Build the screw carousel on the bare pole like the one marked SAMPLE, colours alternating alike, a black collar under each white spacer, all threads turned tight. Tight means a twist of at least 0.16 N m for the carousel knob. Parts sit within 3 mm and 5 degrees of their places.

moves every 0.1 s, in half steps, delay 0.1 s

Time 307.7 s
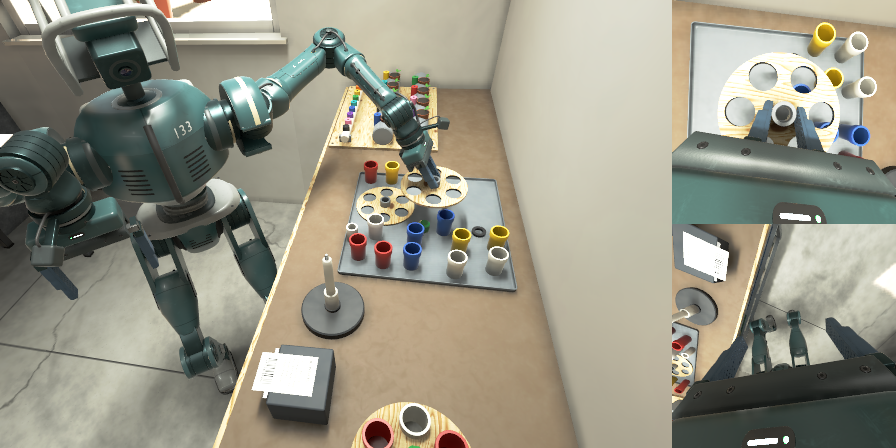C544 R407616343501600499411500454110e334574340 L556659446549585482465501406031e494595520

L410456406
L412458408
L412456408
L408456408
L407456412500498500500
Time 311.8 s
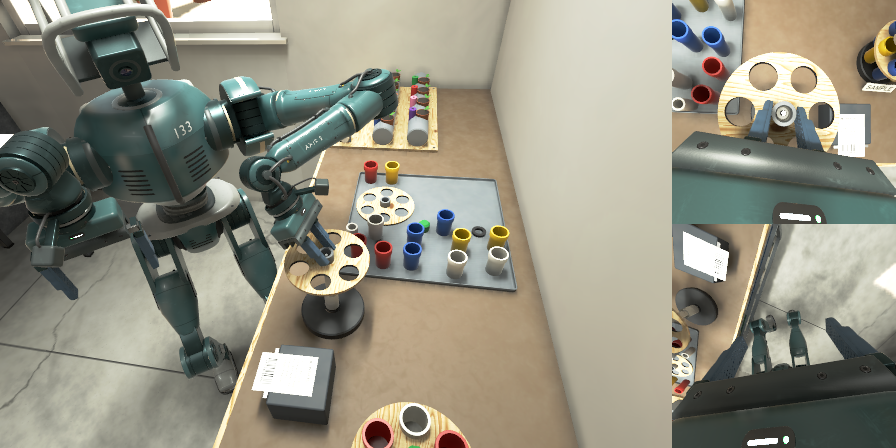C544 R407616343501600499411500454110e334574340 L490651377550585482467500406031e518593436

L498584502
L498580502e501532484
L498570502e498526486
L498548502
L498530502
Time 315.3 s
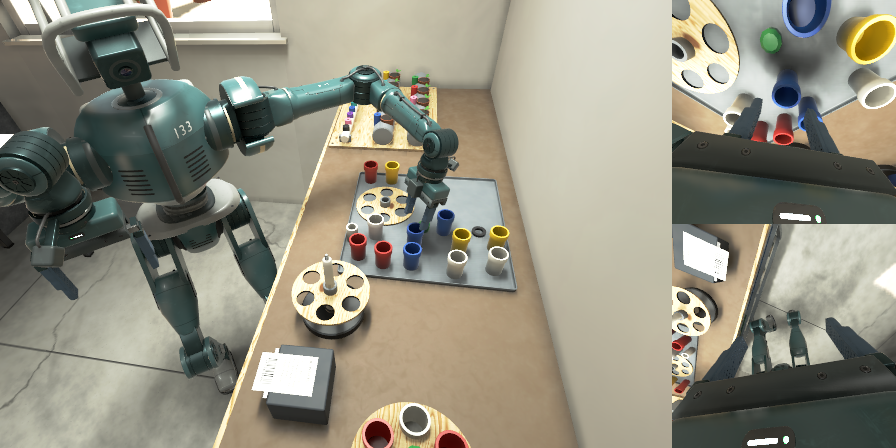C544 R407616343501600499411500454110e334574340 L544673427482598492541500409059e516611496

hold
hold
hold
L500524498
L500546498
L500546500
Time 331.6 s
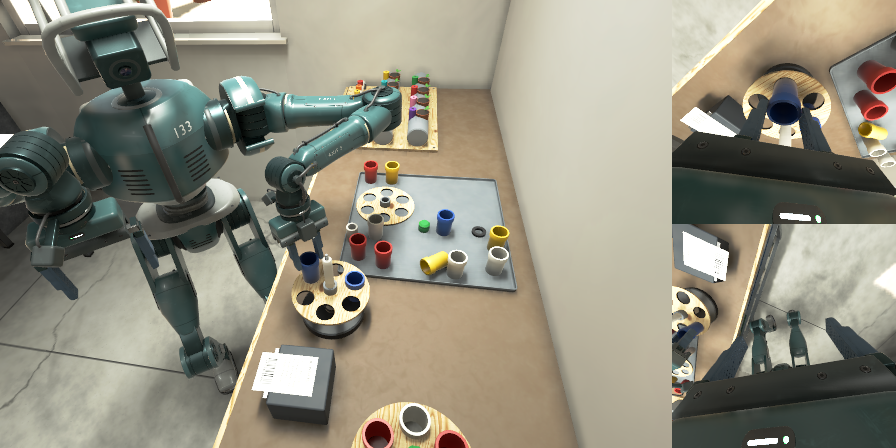C544 R407616343501600499411500454110e334574340 L478663387511598483583500556045e523607451

L500548500
L500542500
L500528500
L500514500
hold
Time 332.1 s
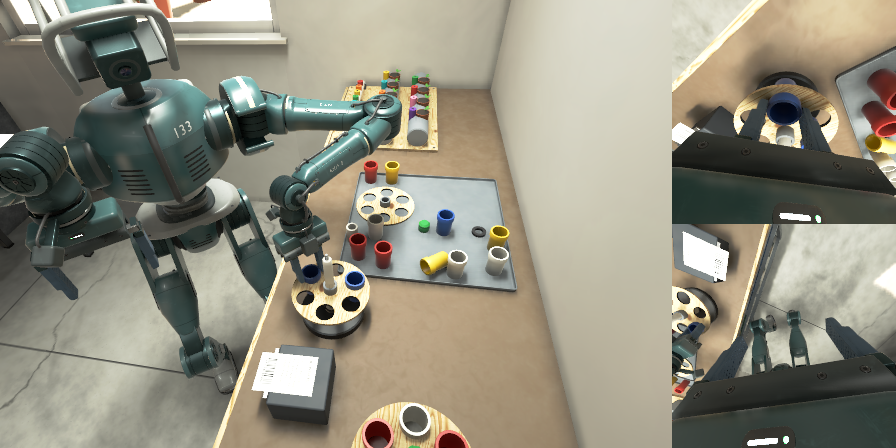C544 R407616343501600499411500454110e334574340 L478674387511598483583500556045e523611450

hold
L500500500
hold
L500500500500500500510
L500500500500500500508
hold
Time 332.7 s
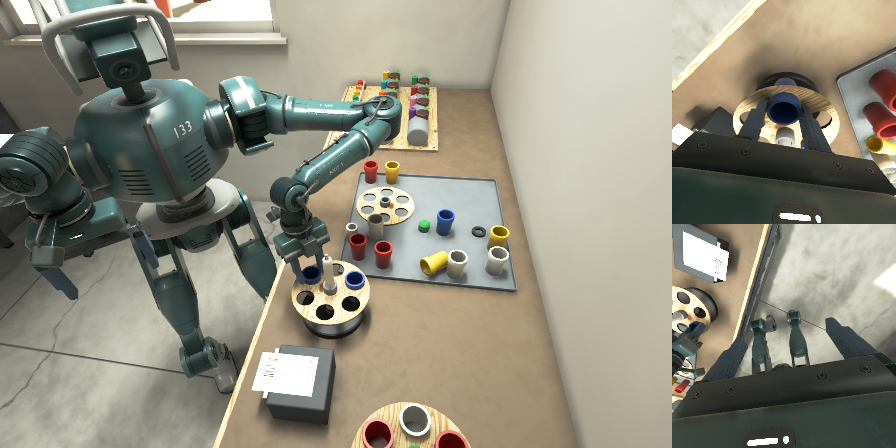C544 R407616343501600499411500454110e334574340 L478674387511598483583500556054e523611450

hold
L500496500
L504478503502502500500
L510458504504508503506
L525450506507520505500
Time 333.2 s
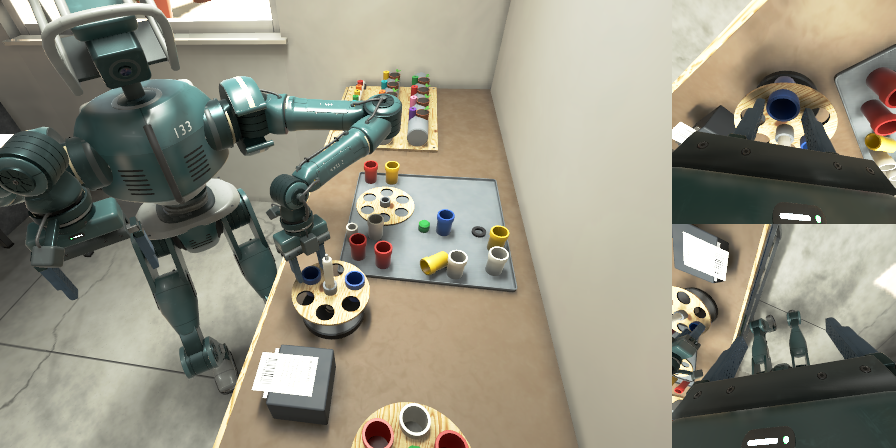C544 R407616343501600499411500454110e334574340 L479670387510598484584500554053e523609452

L541456509513532506500
L555472513519542507500e502482535
L562484516521548508500
L566492519523548506500
L568494519524550504500
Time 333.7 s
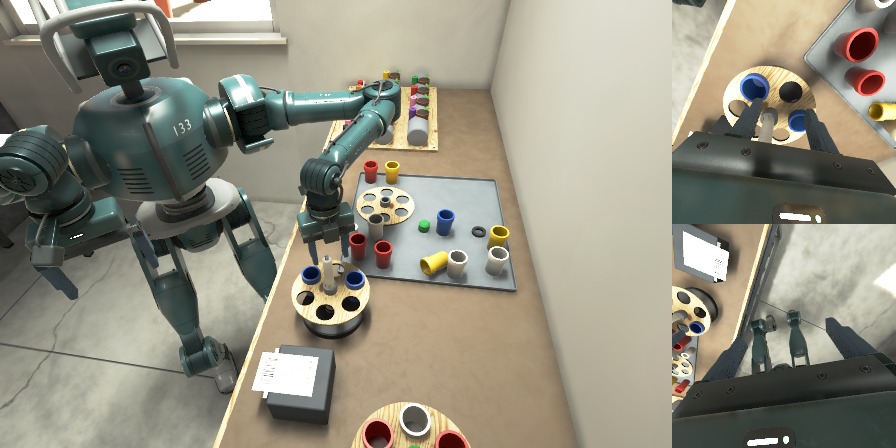C544 R407616343501600499411500454110e334574340 L493662391500600499598500520059e524606460

L570498518524550502500
L570504518522550500500
L570510520523550498500
L572514520523550494500
L572518518524550492500
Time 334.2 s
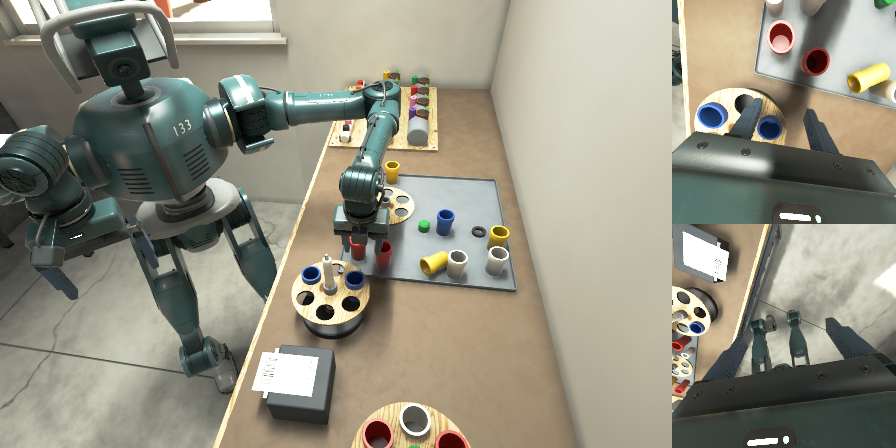C544 R407616343501600499411500454110e334574340 L512664396505598520597500474059e524607459

L572518516522550491500e498494486
L575516514520550489500
L577514515521550485500
L575516514519550485500
L575516512517550485500
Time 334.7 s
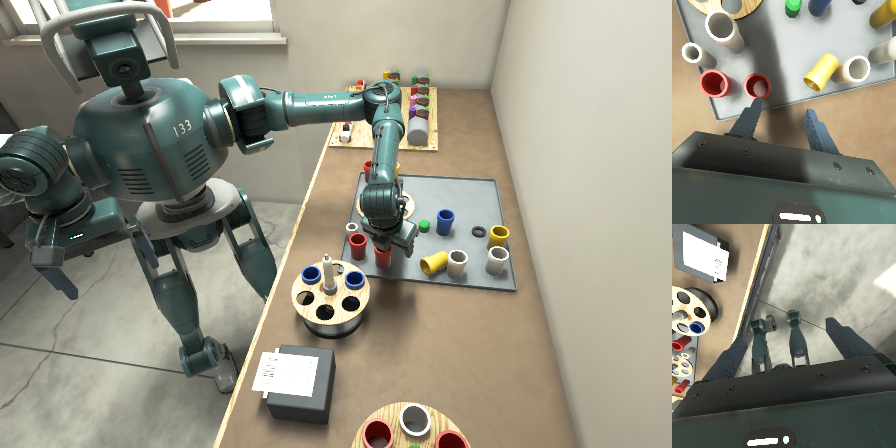C544 R407616343501600499411500454110e334574340 L532668400527591531575500434059e524606457

L575518510515548482500
L567520509513546482500
L552524506509536485500
L534528506504522490500
L518524503503512496500
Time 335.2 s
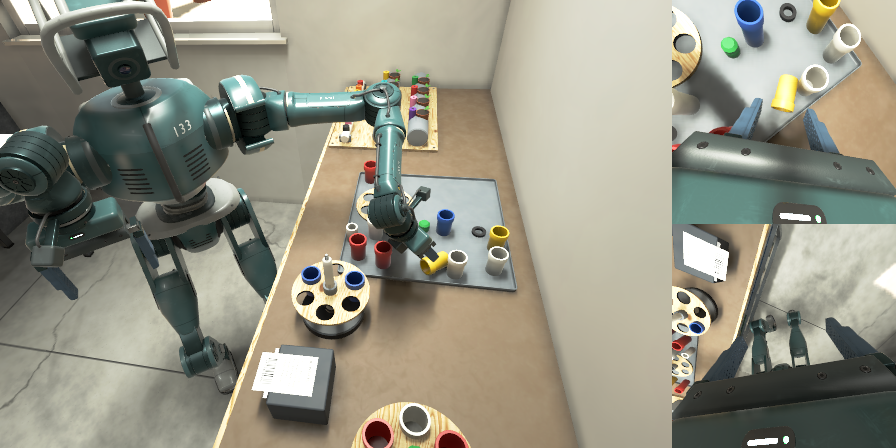C544 R407616343501600499411500454110e334574340 L547674403549583527548500412059e524608460

L506516501500504498500
L500508498
hold
L500502500
hold
hold
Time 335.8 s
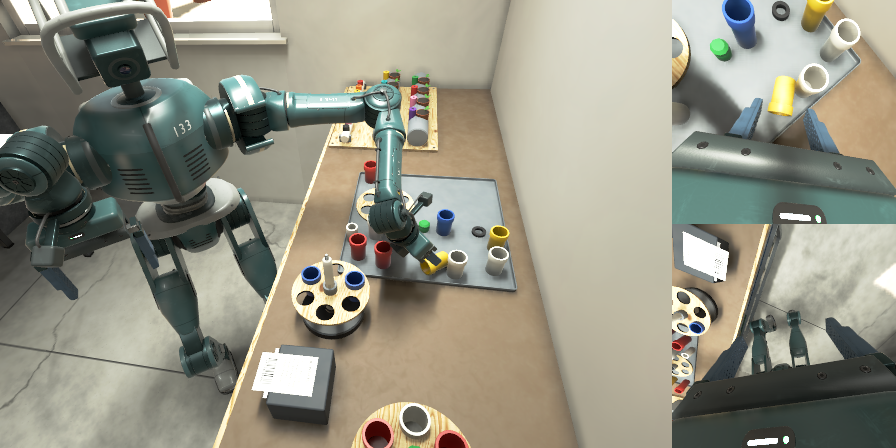C544 R407616343501600499411500454110e334574340 L548677403551582526546500411059e524609460

hold
L498524500
L498550502
L498560502
L500556500500502500500e499514484
L500540500e499508484
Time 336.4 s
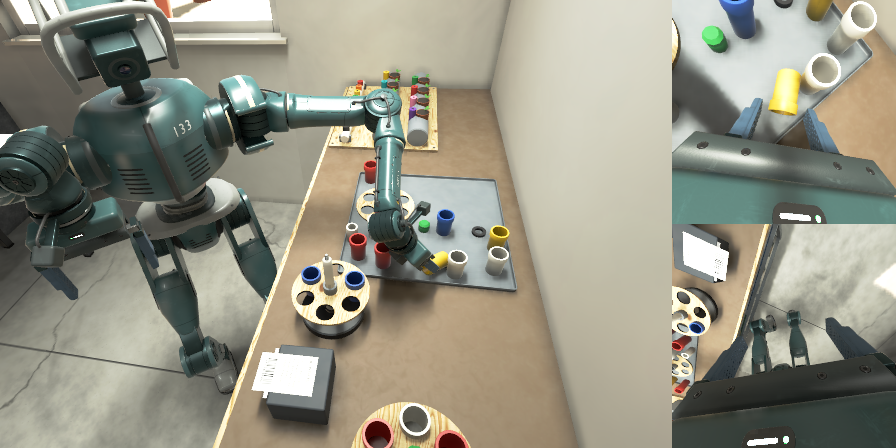C544 R407616343501600499411500454110e334574340 L548685403551582526546500411059e524612458

L500524500
L498510500
L498504500
L500500500
L500500500500500500474
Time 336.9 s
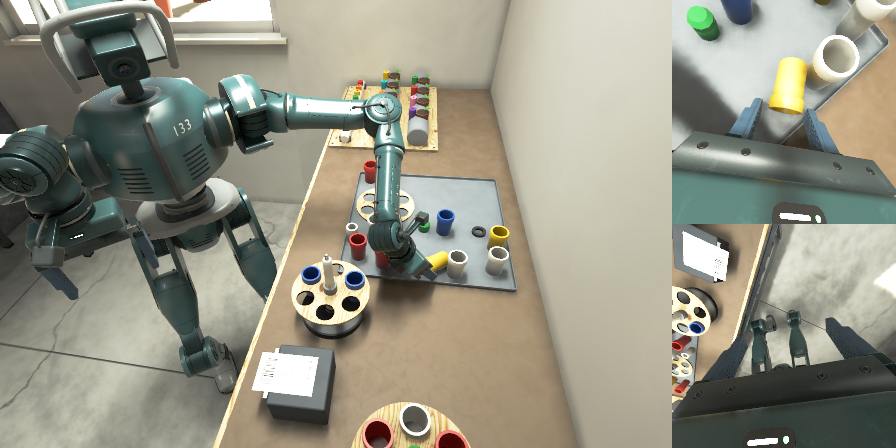C544 R407616343501600499411500454110e334574340 L548691403551582526546500411059e524613456

hold
hold
hold
hold
hold
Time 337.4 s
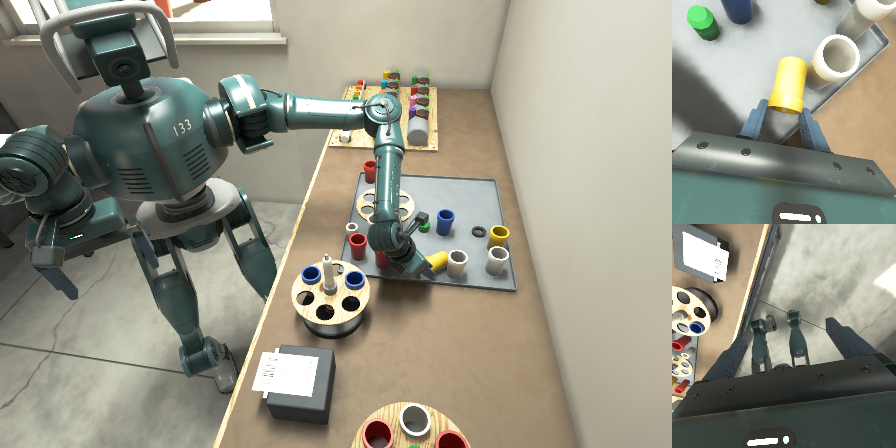C544 R407616343501600499411500454110e334574340 L548691403551582526546500411044e524613456

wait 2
L500468500
L500434500
L494410499497496504500
L486406500496492510500
L468422497491486521500
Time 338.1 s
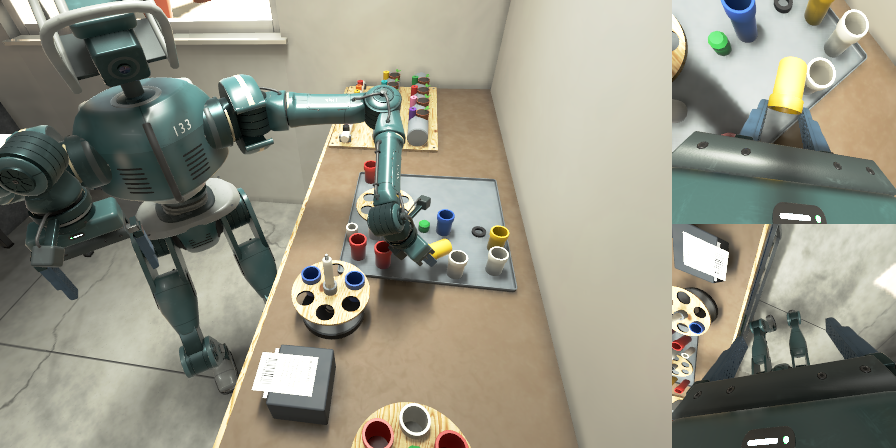C544 R407616343501600499411500454110e334574340 L546674403547584525548500412044e524608461

L452446494483480530500
L440464492476474535500
L433472491473470538500
L431474489469470540500
L431474489468472537500
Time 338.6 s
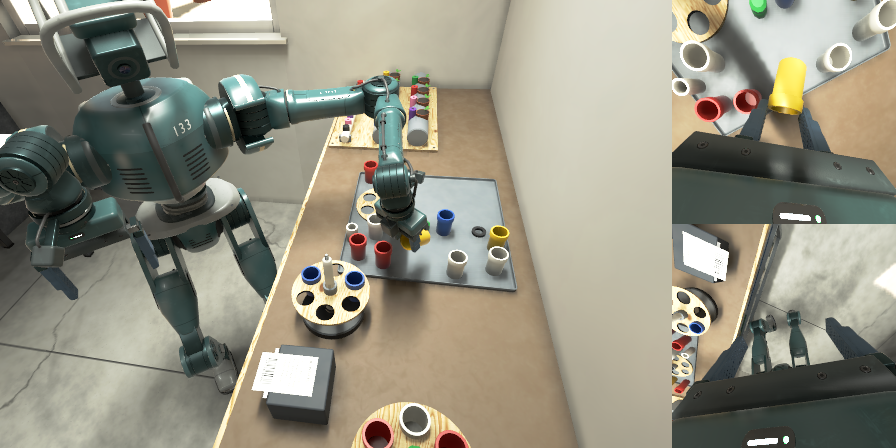C544 R407616343501600499411500454110e334574340 L531663401514598512567500426044e523606469

L433476487466472535500
L436478485464470533500
L436476485460470532500
L436476485461470530500
L436478483459470528500
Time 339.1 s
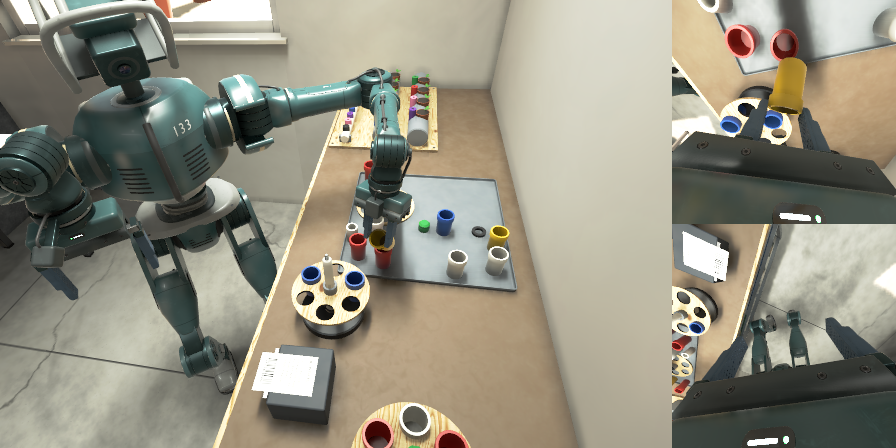C544 R407616343501600499411500454110e334574340 L513657397486596478584500446044e520608484

L438480482457472525500
L440484484454472521500
L442488484454470519500e466510571
Re500504500 L444494485455470517500e465514563
L450498486457474513500
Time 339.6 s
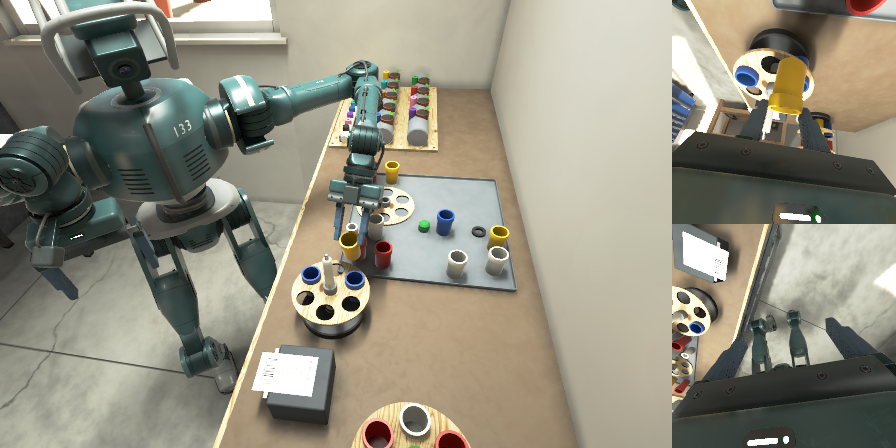C544 R407616343501600499411500454110e334574340 L497654392481575437596500471044e512610502

L461504490466480509500
L472516495477488506500
L487516496487494504500
L496512497
L500508500
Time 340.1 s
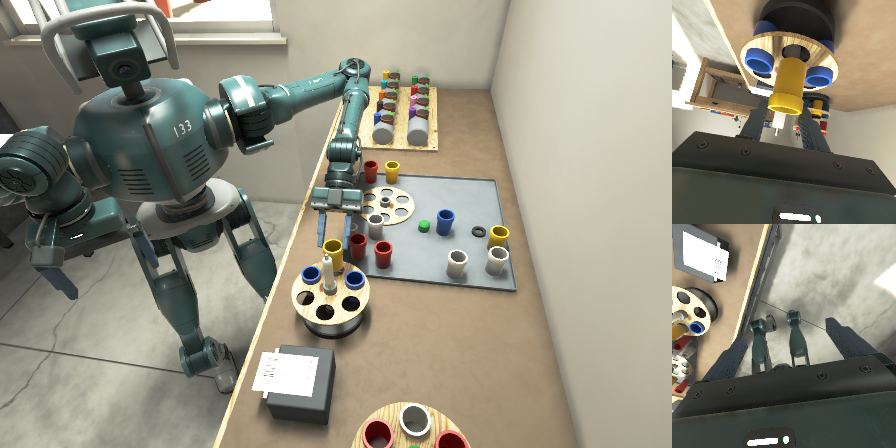C544 R407616343501600499411500454110e334574340 L491656391485561422598500482044e509610507

L502506500
hold
hold
hold
L502502500504500499500
L502506500509500497500
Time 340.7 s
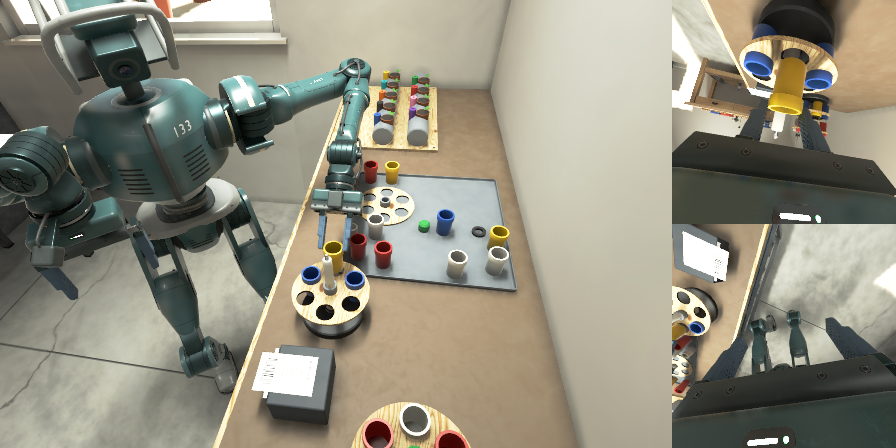C544 R407616343501600499411500454110e334574340 L491657391485561423598500481044e509610507

L502508500
L502508500
L500514502
L500522500
L500536500502500500500
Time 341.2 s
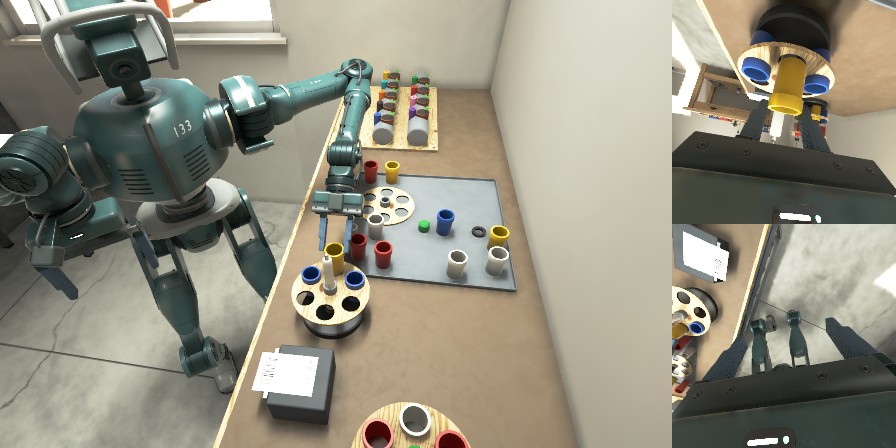C544 R407616343501600499411500454110e334574340 L492659391486564425598500482044e510610506

L500546500
L500550502
L500542502
L500528502
L500516500
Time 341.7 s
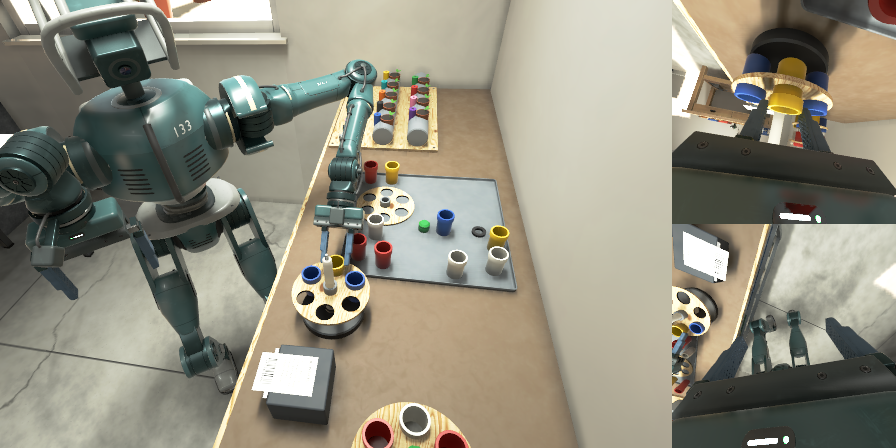C544 R407616343501600499411500454110e334574340 L492671391486564425598500481044e513610502

hold
hold
hold
L500500502500500500510
L500500500500500500509
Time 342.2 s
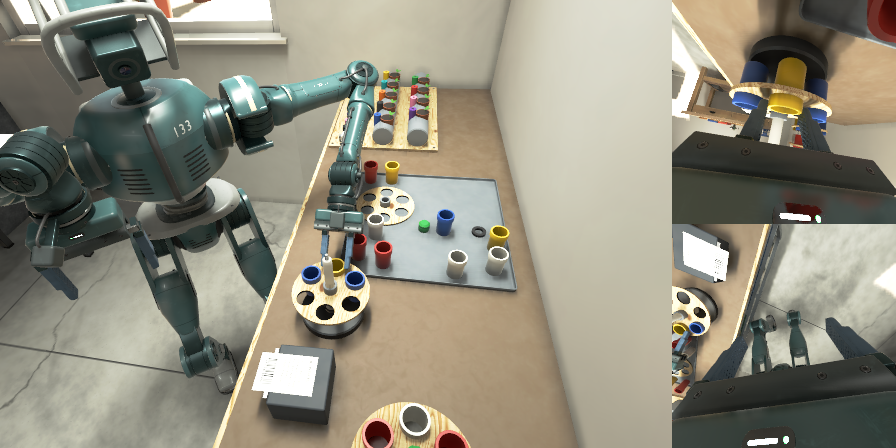C544 R407616343501600499411500454110e334574340 L492672391486565425598500481044e513610501

L500500500
hold
L504486501
L510466502500498500500
L527454507502494498506
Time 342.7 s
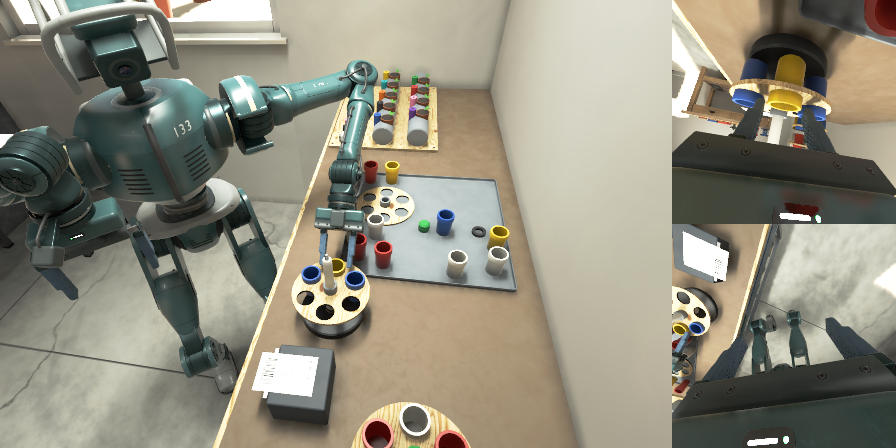C544 R407616343501600499411500454110e334574340 L493669391486565425598500482053e512610503

L557456513506488499500
L588472523510484500500e477502529
L611490528512480500500e482506521
L623502530512476498500e490504513
L627506531514474498500e497502504
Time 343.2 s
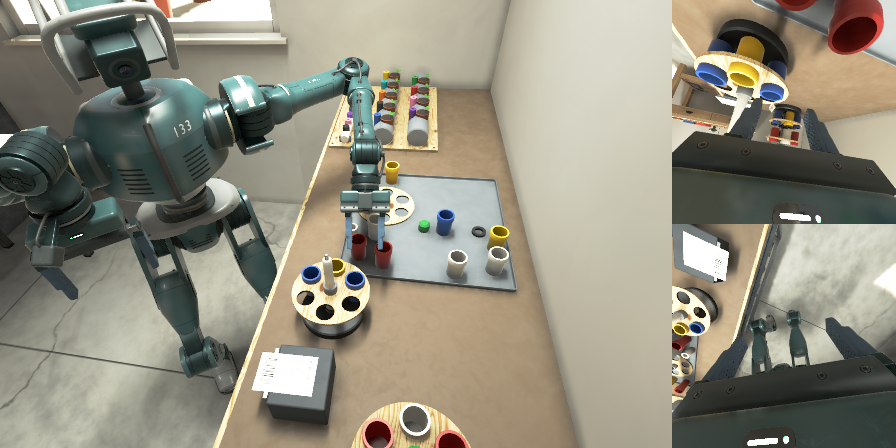C544 R407616343501600499411500454110e334574340 L516663397498571430600500498059e507610509

L625508531514474500500
L625506531514474500500
L622508532514476500500
L624506533514476502500
L624508533514474502500
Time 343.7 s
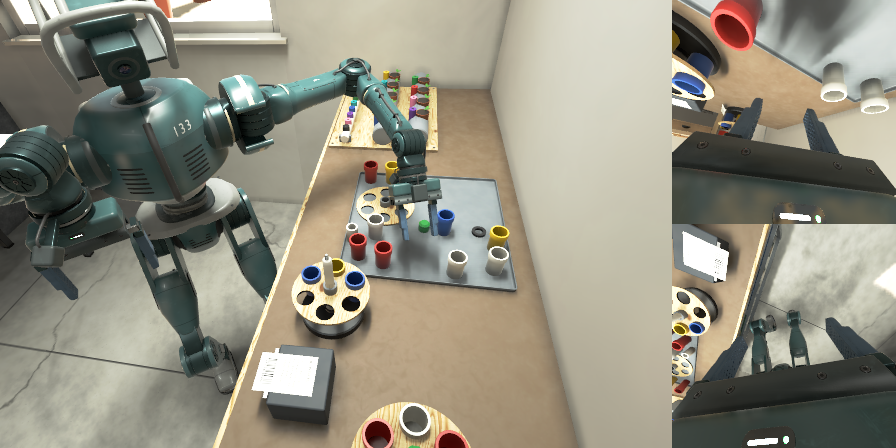C544 R407616343501600499411500454110e334574340 L549664406512580441598501520059e510609505

L622508532514474502500
L624508533514474502500
L622506532514476502500
L620508532513476504500
L616512531513476504500
